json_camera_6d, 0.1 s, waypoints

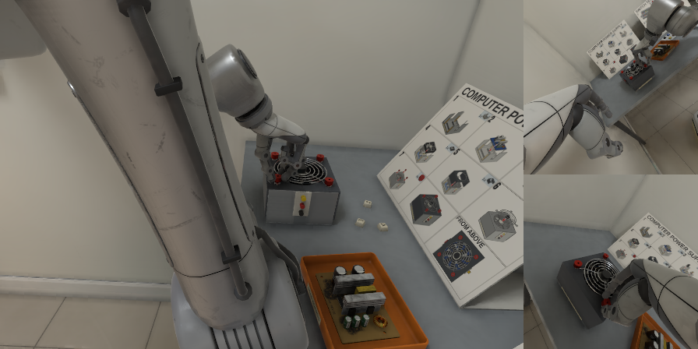R 34 -1 658, -3 85 52, 91 -20 38, 9, tips 16 35 134, 26 62 136, 7 60 133, -11 46 60. L -236 -289 794, -7 86 50, -99 -10 5, 31, tips 13 -18 134, 16 -84 136, 7 -47 80, -11 -43 71. Base. Camera 438, 7 -86 -50
{"right": {"position": [0.034, -0.001, 0.658], "rotation": [-0.423, -0.482, 0.767, 0.905, -0.197, 0.376], "gripper": 0.009, "thumb": [0.016, 0.035, 0.134], "index": [0.026, 0.062, 0.136], "middle": [0.007, 0.060, 0.133], "ring": [-0.011, 0.046, 0.060]}, "left": {"position": [-0.236, -0.289, 0.794], "rotation": [-0.094, 0.495, -0.864, -0.993, -0.104, 0.048], "gripper": 0.031, "thumb": [0.013, -0.018, 0.134], "index": [0.016, -0.084, 0.136], "middle": [0.007, -0.047, 0.080], "ring": [-0.011, -0.043, 0.071]}, "base": [0.000, 0.000, 0.000]}

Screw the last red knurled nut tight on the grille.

{"right": {"position": [0.034, -0.003, 0.657], "rotation": [-0.490, -0.467, 0.737, 0.871, -0.233, 0.432], "gripper": 0.000, "thumb": [0.016, 0.037, 0.133], "index": [0.026, 0.061, 0.135], "middle": [0.007, 0.060, 0.133], "ring": [-0.011, 0.046, 0.060]}, "left": {"position": [-0.236, -0.289, 0.794], "rotation": [-0.096, 0.495, -0.863, -0.993, -0.107, 0.049], "gripper": 0.031, "thumb": [0.013, -0.018, 0.134], "index": [0.016, -0.084, 0.136], "middle": [0.007, -0.047, 0.080], "ring": [-0.011, -0.044, 0.071]}, "base": [0.001, 0.000, 0.001]}
